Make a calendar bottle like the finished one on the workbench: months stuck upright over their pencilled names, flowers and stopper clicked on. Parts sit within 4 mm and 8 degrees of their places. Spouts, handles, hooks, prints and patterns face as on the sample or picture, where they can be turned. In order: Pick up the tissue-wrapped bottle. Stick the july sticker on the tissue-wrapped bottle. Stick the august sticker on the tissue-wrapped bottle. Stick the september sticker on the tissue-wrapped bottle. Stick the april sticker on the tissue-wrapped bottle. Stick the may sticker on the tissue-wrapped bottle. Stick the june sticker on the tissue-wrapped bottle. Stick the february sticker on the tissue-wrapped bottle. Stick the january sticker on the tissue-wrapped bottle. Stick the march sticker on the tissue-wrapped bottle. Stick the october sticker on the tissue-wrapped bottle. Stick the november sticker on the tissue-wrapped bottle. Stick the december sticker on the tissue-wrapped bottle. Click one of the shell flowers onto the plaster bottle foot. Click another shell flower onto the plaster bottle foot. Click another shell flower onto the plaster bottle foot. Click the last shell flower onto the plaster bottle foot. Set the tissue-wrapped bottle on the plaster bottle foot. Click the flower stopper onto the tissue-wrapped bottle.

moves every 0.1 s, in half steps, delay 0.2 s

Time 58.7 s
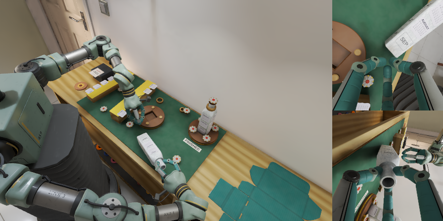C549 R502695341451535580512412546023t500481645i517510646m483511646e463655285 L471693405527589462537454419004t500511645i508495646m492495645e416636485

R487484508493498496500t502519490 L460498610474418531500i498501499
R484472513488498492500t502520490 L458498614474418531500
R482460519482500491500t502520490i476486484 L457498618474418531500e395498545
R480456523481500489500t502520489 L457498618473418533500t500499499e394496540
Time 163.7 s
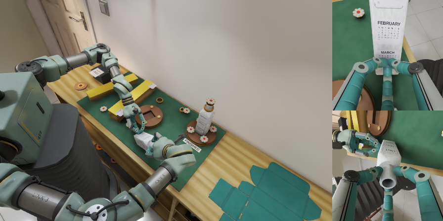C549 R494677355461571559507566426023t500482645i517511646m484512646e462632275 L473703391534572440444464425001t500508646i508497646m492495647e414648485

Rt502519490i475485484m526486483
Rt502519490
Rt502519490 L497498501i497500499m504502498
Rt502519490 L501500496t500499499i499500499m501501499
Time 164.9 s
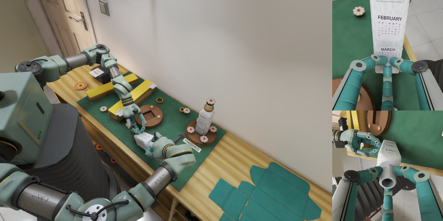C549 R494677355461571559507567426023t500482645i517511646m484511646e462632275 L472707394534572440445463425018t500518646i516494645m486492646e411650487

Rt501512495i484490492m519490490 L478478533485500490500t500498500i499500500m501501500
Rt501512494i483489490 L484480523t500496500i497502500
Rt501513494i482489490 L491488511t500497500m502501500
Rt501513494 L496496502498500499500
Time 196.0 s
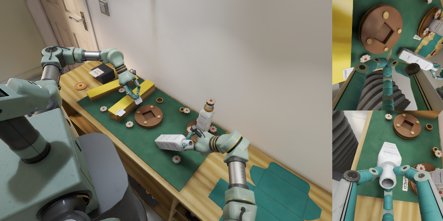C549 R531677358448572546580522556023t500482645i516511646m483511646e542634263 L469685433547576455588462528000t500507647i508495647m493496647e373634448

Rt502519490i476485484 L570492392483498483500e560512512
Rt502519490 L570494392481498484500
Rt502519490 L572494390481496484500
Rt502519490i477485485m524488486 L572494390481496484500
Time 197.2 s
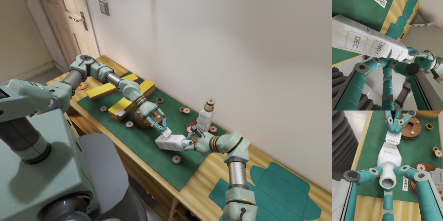C549 R531677358448572546580522556023t500482645i516511646m483511646e542634263 L505684382566542438574452547000t500507647i508495647m493496647e404646450

Rt502519490
Rt502519490
Rt502519490 L501506492505502497500
Rt502519490 L505516487511504495500
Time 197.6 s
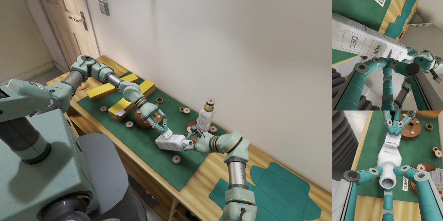C549 R531677358448572546580522556023t500482645i516511646m483511646e542634263 L505684382567541438573451547000t500507647i508495647m493496647e404646450

Rt502519490i477485485 L505524487516504501500e533484499
Rt502519490 L503526490520502511500
Rt502519490 L501524494522500521500
Rt502519490i476485484 L503522493525498524500
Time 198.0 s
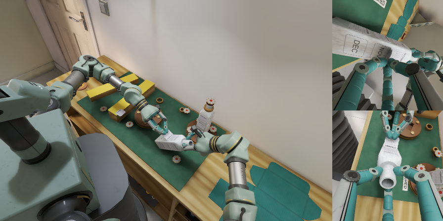C549 R531677358448572546580522556023t500482645i516511646m483511646e542634263 L506688380565546440575448542000t500507647i508495647m493496647e408644450

Rt502519490 L506518491525498524500
Rt502519490 L507514490523498523500i494505496
Rt502519490i477485485 L507508490517498517500
Rt502519490 L507504493514498512500
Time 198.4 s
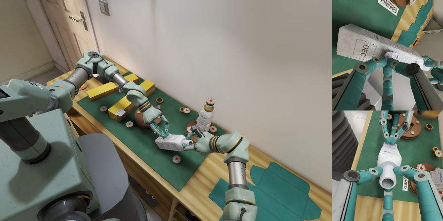C549 R531677358448572546580522556023t500482645i516511646m483511646e542634263 L507693379558563449582454535000t500507647i508495647m493496647e416638449

Rt502519490i476485484 L504502492509498509500
Rt502519490i476484484 L503504493i494504497
Rt502519490 L501504494502500503500
Rt502519490
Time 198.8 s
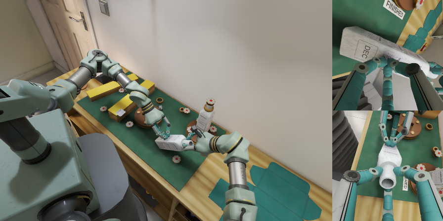C549 R531677357448572546580522556023t500482645i516511646m483511646e542634263 L508693379554570453584457534000t500506647i508496647m493496647e421636448

Rt502519490
Rt502519490
Rt502519490 L498500497
Rt502519490 L494498499
Rt502519490 L492498503
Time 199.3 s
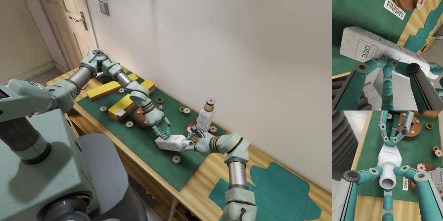C549 R531677357448572546580522556023t500482645i516511646m483511646e542634263 L508693379554570454584457533000t500506647i508496647m493496647e422636448

Rt502519490i477484485 L489500505
Rt502519490
Rt502519490i477485485
Rt502519490
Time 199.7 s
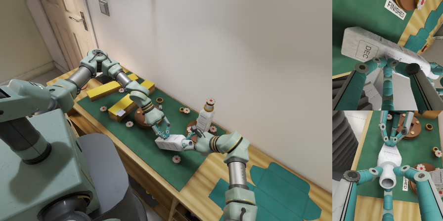C549 R531677358448572546580522556023t500482645i516511646m483511646e542634263 L507694379554570453584457533000t500507648i508495648m492496647e421636448

Rt502519490
Rt502519490
Rt502519490 Lt500496498i495504497m505502498
Rt502519490 L497500500498496504500t500498499i498501499m502501499
Rt502519490 L502504496495492506500t500501500i501500500m499500500e510502497
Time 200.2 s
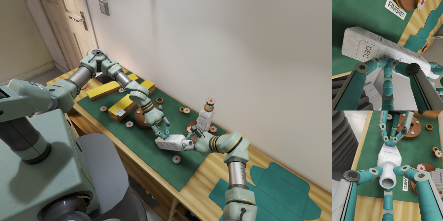C549 R531677358448572546580522556023t500482645i516511646m483511646e542634263 L507694379554570453584457533000t500507648i508495648m492497647e420636448

Rt502519490 L499510498t500502500i502499500m498499500
Rt502519490i476484484 L492516503497496502500t500503500i503498500m497498500
Rt502519490 L485524510t500505500i504497500m496497500
Rt502519490i477484484 L477530516t500513500i510493500m490492500
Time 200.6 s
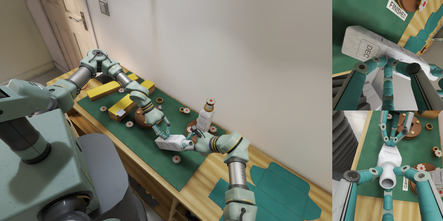C549 R531677358448572546580522556023t500482645i516511646m483511646e542634263 L507694379554570453584460537002t500508647i509495647m491497647e421636448

Rt502519490i477484485 L472528522498498501500t500518499i516490499m486488500
Rt502519490i478485486 L465522530496498498500t500518500i518488500m486487501
Rt502519490i476484484 L458506534491498494500t500515500i515491500m492484501
Rt502519490 L462480529490500490500t500500501i501499501m501496501
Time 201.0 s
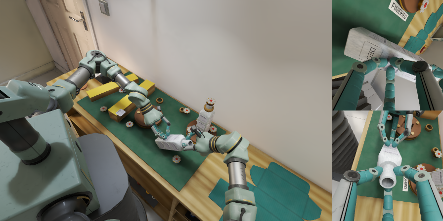C549 R531677357448572546580522556023t500481646i517511646m484511646e542634263 L505697382554570453584460538025t500522646i516491646m478494646e415639449

Rt502519490 L459474529495490511500t500495501i496502501m505502501e459476507
Rt502519490i476485484 L456476528502478538500t500494501i496503501e489450505
Rt502519490 L445478534509466562500i497502500e512430499
Rt502519490 L432482543516456574500e519424496
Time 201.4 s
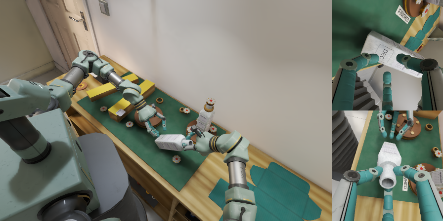C549 R531677358448572546580522556023t500481646i517510646m484511646e542634263 L497696388556568452582462542035t500525647i522487647m478486647e406636451

Rt502519490 L419484552521450575500t500499500e521424492
Rt502519490 L408486557526446575500e522426489
Rt502519490 L403484561532444570500
Rt502519490 L403488564537442567500
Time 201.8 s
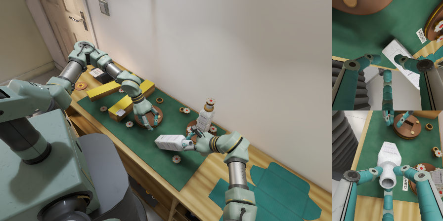C549 R531677358448572546580522556023t500481646i517511646m484511646e542634263 L485694396532590471578493562030t500523647i520489647m480488647e408622450

Rt502519490 L406490561542440563500
Rt502519490 L408492560547440560500
Rt502519490 L414496556554440555500
Rt502519490 L423502550557442550500
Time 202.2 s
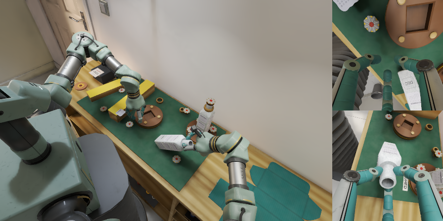C549 R531677358448572546580522556023t500481646i517511646m484511646e542634263 L467692409498600498551503586030t500523647i520489647m480488647e413612447

Rt502519490 L439512538555450540500
Rt502519490 L457520526546462531500e577510480
Rt502519490 L476518515530478518500e555522488
Rt502519490 L489510505516490508500
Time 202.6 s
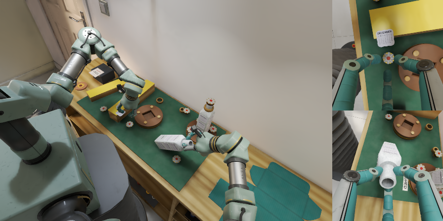C549 R531677358448572546580522556023t500481646i517511646m484511646e542634263 L453693418467591524522483596030t500523647i520489647m480488647e425608443

Rt502519490
Rt502519490
Rt502519490 L498498497500500500500
Rt502519490 L497498500
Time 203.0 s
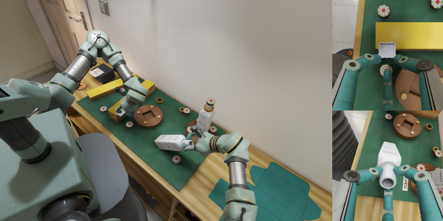C549 R531677358448572546580522556023t500481646i517511646m484511646e542634263 L451695419460587530516474595030t500523647i520489647m480488647e429610443

Rt502519490 L490510503
Rt502519490 L480522509498500501500
Rt502519490 L474530511
Rt502519490 L476530512
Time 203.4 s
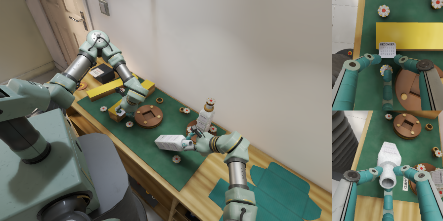C549 R531677358448572546580522556023t500481646i517511646m484511646e542634263 L451696420460586530516475595030t500523647i520489647m480488647e428612443

Rt502519490 L483526510e488532511
Rt502519490 L487522506t500497500i498501500m503502500e490534510
Rt502519490 L492512503t500496498i495503498m505503498
Rt502519490 L494504502t500497500i498501500m503502500
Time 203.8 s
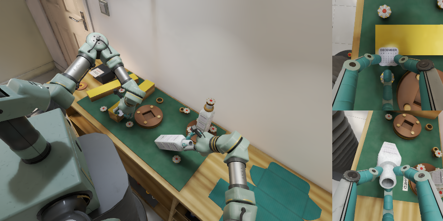C549 R531677358448572546580522556023t500481646i517511646m484511646e542634263 L447702422459587529516475596030t500523647i520489647m480488647e425617445

Rt502519490 Lt500498499i498501499m503502499
Rt502519490 L497496500t500497500i497502499m503502499
Rt502519490 Lt500497499i496502499m504502498
Rt502519490 L499494498
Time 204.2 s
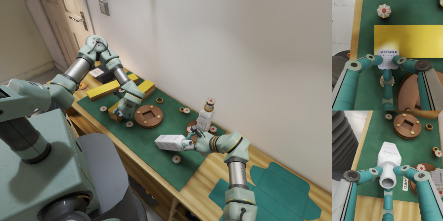C549 R531677358448572546580522556023t500481646i517511646m484511646e542634263 L446703422459587529516475596021t500519646i517490646m484491646e424618446

Rt502519490 L502494496t500499501i500500501m500500501
Rt502519490 L505494494t500497501i498501501m501501501
Rt502519490 L505496494t500497501i498501501m502501501
Rt502519490m524487486 Lt500495500i497502500m503502500
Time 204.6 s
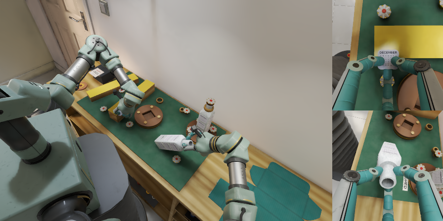C549 R531677358448572546580522556023t500481646i517511646m484511646e542634263 L447702422459587529516475596016t500516646i514492646m486492646e424617446

Rt502519490 Lt500495500i496502500m503502500
Rt502519490 Lt500495500i496502500m504502500
Rt502519490 Lt500495500i496502500
Rt502519490 Lt500495500i496502500m504502500
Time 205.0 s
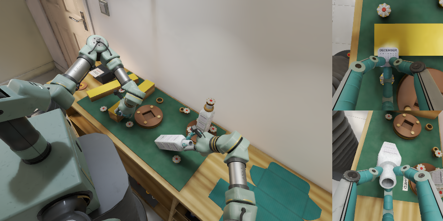C549 R531677358448572546580522556023t500481646i517511646m484511646e542634263 L447702422459587529516475596007t500510647i510494646m489494646e425617445

Rt502519490 Lt500495500i496503500m500500499
Rt502519490 Lt500496499i496503500m500500499
Rt502519490 Lt500496497i497502497m505503497
Rt502519490 Lt500495497i496503497m507504497
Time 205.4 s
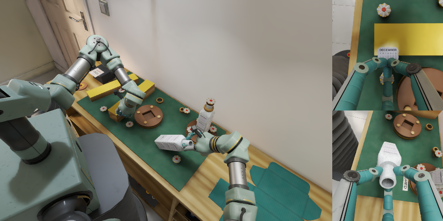C549 R531677358448572546580522556023t500481646i517511646m484511646e542634263 L447702422459586529516475596003t500507648i507496647m489493647e425617445

Rt502519490 L496496501
Rt502519490 L494494502
Rt502519490 L492488503
Rt502519490 L491482501
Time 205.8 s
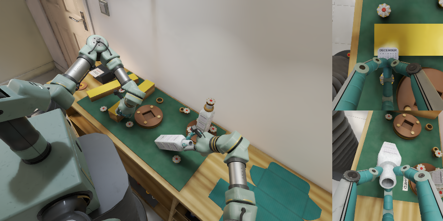C549 R531677358448572546580522556023t500481646i517511646m484511646e542634263 L447702422459587529516475595001t500507647i507496646m490494647e424617446

Rt502519490 L496470501
Rt502519490 L500458497499502498500
Rt502519490 L507456495485520496500m504503498
Rt502519490 L510462490468540493500
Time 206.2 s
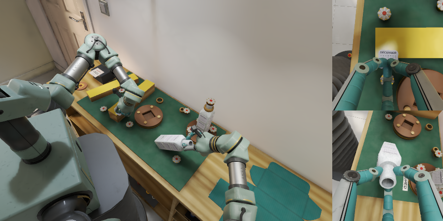C549 R531677358448572546580522556023t500481646i517511646m484511646e542634263 L446699422459587529516475596000t500506647i507496647m492495646e422614446

Rt502519490 L517474486454560491500
Rt502519490 L524484483449570487500
Rt502519490 L529490479451578483500
Rt502519490 L535492477455580478500
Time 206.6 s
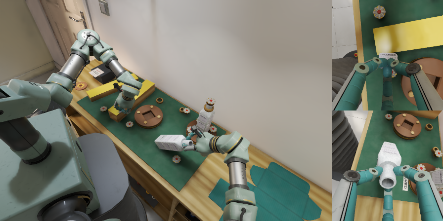C549 R531677358448572546580522556023t500481646i517511646m484511646e542634263 L449693421470593520540493592000t500507647i507496647m492495646e413611447

Rt502519490 L539492472459582473500
Rt502519490 L542492470462582471500
Rt502519490 L544494469467582467500
Rt502519490 L546496468471582462500
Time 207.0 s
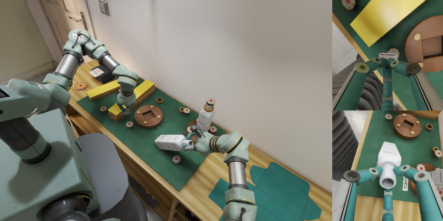C549 R531677358448572546580522556023t500481646i517511646m484511646e542634263 L456692416489599504579507562000t500507647i507496647m492495646e404614449

Rt502519490i476486484 L547498467476582459500e470520506
Rt502519490 L547496467479582456500
Rt502519490 L549496465484580453500
Rt502519490 L549498465487578448500
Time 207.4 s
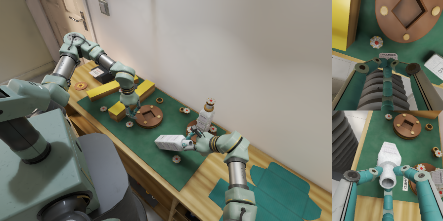C549 R531677358448572546580522556023t500481645i516511646m483511646e542634263 L465692410509599486599493515000t500507647i507496647m492495646e399618450

Rt502519490i476485484 L549498465492576444500
Rt502519490 L549498465497576441500
Rt502519490 L549500465501574438500
Rt502519490 L548500464503570434500
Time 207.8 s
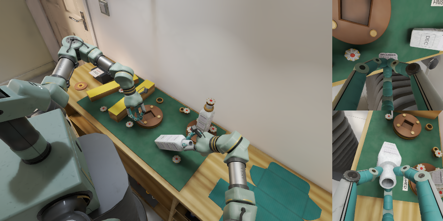C549 R531677358448572545580522556023t500481646i516511646m483511646e542634263 L475692404529591470588462470000t500507647i507496647m492495646e395624451

Rt502519490 L547500467508566431500
Rt502519490 L546500468511562429500
Rt502519490 L544502469514558426500e507540500
Rt502519490 L541504468517556424500
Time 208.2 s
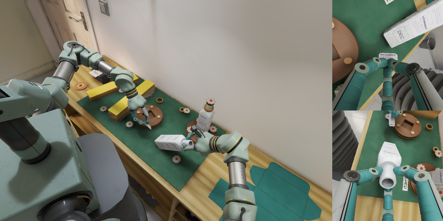C549 R531677358448572545580522556023t500481646i516511646m483511646e542634263 L485692397547577456546436439000t500507647i507496647m492495646e394631451

Rt502519490 L538504471520548425500
Rt502519490 L535504473521542426500
Rt502519490 L530506474521534433500
Rt502519490 L529508475520528442500
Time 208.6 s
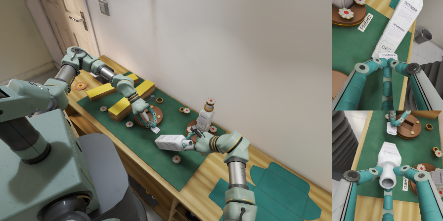C549 R531677358448572545580522556023t500481646i516511646m483511646e542634263 L493692392561557445493434425000t500507647i507496647m492495646e395640451

Rt502519490 L519506479516520457500
Rt502519490 L511502487
Rt502519490
Rt502519490 L499498496500500497500
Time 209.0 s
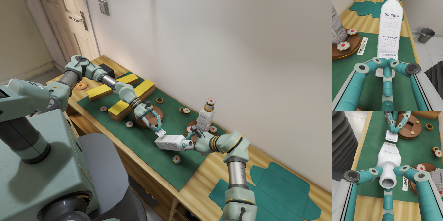C549 R531677358448572545580522556023t500481646i516511646m483511646e542634263 L498693388567542439461450422000t500507647i507496647m492495646e395649450

Rt502519490
Rt502519490
Rt502519490
Rt502519490 L504502495
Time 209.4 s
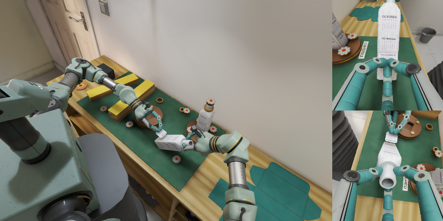C549 R531677358448572545580522556023t500481646i516511646m483511646e542634263 L498694388568541439460452422000t500507647i507496647m492495646e395650450

Rt502519490 L509512491501502504500
Rt502519490 L510520490504502509500
Rt502519490 L505524494510502515500
Rt502519490 L503524493518500519500e553442506
Rt502519490 L501522494525500524500
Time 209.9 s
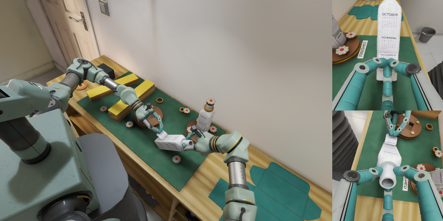C549 R531677358448572545580522556023t500481646i516511646m483511646e542634263 L499696387566544439461451422000t500507647i507496647m492495646e399649450

Rt502519490 L503516490526500526500
Rt502519490 L506512491523500525500
Rt502519490m524488485 L507510490518500522500
Rt502519490 L507506493513500515500
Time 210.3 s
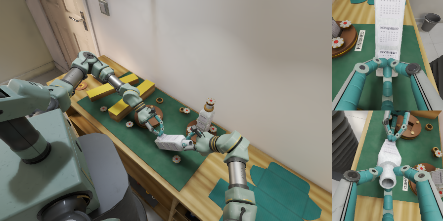C549 R531677358448572545580522556023t500481646i516511646m483511646e542634263 L500701386559561446467457416000t500507647i507496647m492495646e410637450

Rt502519490 L505504494510500510500
Rt502519490 L504504492507500507500
Rt502519490
Rt502519490i476484484
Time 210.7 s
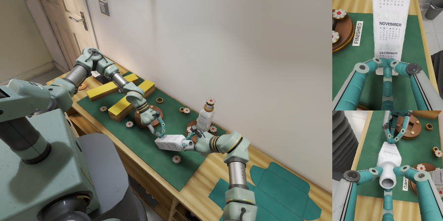C549 R531677358448572545580522556023t500482645i516511646m483511646e542634263 L501703386552570451471461413000t500507647i507496647m492495646e415634449

Rt502519490 Lm504502499
Rt502519490 L501502494
Rt502519490 L499500496
Rt502519490 L496496498
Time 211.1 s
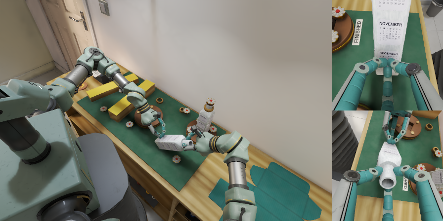C549 R531677358448572545580522556023t500482645i516511646m483511646e542634263 L501703386552571452471462412000t500507647i507496647m492496646e416634449

Rt502519490 L493496500
Rt502519490i477484485 L491498504
Rt502519490 L489500505
Rt502519490
Rt502519490m524488486 Lm505502497
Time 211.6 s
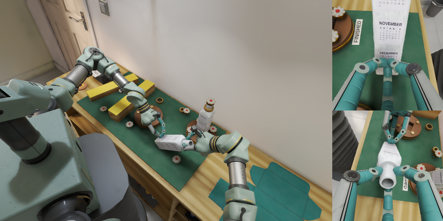C549 R531677358448572545580522556023t500481646i516511646m483511646e542634263 L500703386552571452471462412000t500507647i507496647m491495647e415634450

Rt502519490i476485485
Rt502519490
Rt502519490
Rt502519490 L499498496t500498499i498501499m502501499
